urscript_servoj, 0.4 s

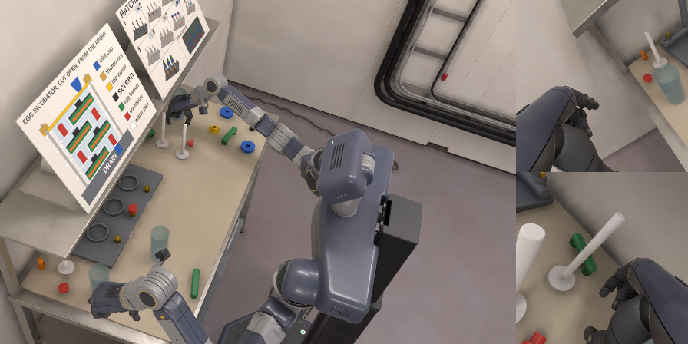R joints 49 69 -45 44 64 -68 -34, 650 -461 925, 4 1 -100, 97 23 4, 27, tips 15 17 124, 15 76 125, 6 43 74, -10 40 66, -21 39 59. L joints 69 82 -47 95 72 -98 16, 485 378 1122, 0 0 -100, -100 0 0, 72, tips 15 12 123, 15 -106 124, 7 -44 75, -10 -40 66, -21 -39 60. Torso joints 555. Base. Camera 184 898 2344, 6 -66 -75, -94 -28 17
servoj([0.8486, 1.2032, -0.7918, 0.7695, 1.1149, -1.1821, -0.5936]) # right
rq_move(182) # right
set_thumb([0.015, 0.017, 0.124]) # right
set_index([0.015, 0.076, 0.125]) # right
set_middle([0.006, 0.043, 0.074]) # right
set_ring([-0.010, 0.040, 0.066]) # right
set_little([-0.021, 0.039, 0.059]) # right
servoj([1.1977, 1.4395, -0.8163, 1.6639, 1.2510, -1.7137, 0.2743]) # left
rq_move(64) # left
set_thumb([0.015, 0.012, 0.123]) # left
set_index([0.015, -0.106, 0.124]) # left
set_middle([0.007, -0.044, 0.075]) # left
set_ring([-0.010, -0.040, 0.066]) # left
set_little([-0.021, -0.039, 0.060]) # left
set_torso([0.555])
set_base([0.000, 0.000, 0.0000])

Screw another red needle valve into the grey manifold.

servoj([0.9436, 1.1069, -0.8329, 0.9931, 1.0248, -1.1247, -0.2707]) # right
set_thumb([0.015, 0.018, 0.124]) # right
set_index([0.016, 0.076, 0.125]) # right
servoj([1.1971, 1.4403, -0.8161, 1.6628, 1.2513, -1.7139, 0.2742]) # left
set_index([0.016, -0.106, 0.124]) # left
set_ring([-0.010, -0.041, 0.066]) # left
set_little([-0.022, -0.038, 0.060]) # left
set_base([0.000, 0.000, 0.0003])
